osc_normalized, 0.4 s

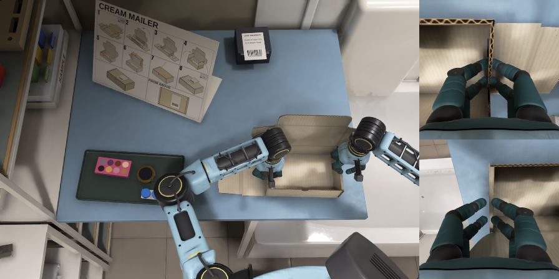R 467 -142 956, 0 -1 -100, -2 100 -1, 7, tips 19 -12 131, 19 11 131, -19 11 131, -19 -11 131. L 462 86 884, 0 0 -100, -2 100 0, 0, tips 19 7 130, 19 -7 130, -19 -7 130, -19 7 131. Base. Camera -14 242 2159, 41 2 -91, 5 -100 0

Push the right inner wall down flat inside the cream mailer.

[-0.002, -0.011, -0.078, 0.000, 0.000, 0.000, 1.00, 0.000, 0.031, 0.000, 0.000, -0.027, 0.000, 0.000, -0.027, 0.000, 0.000, 0.027, 0.000, 0.000, 0.000, 0.000, 0.000, 0.000, 0.000, 1.00, 0.000, 0.000, 0.000, 0.000, 0.000, 0.000, 0.000, 0.000, 0.000, 0.000, 0.000, 0.000, 0.000, 0.000, 0.000]
